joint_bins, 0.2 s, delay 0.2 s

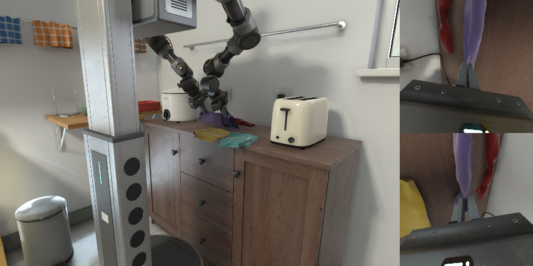R joints 66 -4 -122 76 -51 -54 68, 538 -24 886, 62 -6 -78, 78 20 60, 9. L joints 68 18 -126 90 -21 -53 42, 551 132 886, 62 -6 -79, -77 19 -61, 2. Torso joints 943. Base. Camera -528 -755 1080, 74 64 -23, 65 -76 -1

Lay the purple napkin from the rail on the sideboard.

128 128 127 128 129 128 128 3 128 128 128 128 128 127 128 0 128 128 128 128
